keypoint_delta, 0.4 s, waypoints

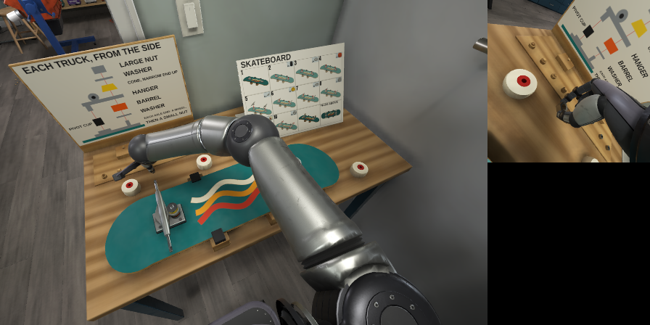R -301 571 425, 0 100 0, -54 0 84, 4, tips 11 27 104, 17 50 106, 5 37 55, -8 34 50. Base. Head -25 52. Camera 635, 0 79 62, 100 0 0

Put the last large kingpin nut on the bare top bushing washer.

R501415500497501504502501496t506517495i499484493m500500498r500501498 B500500500
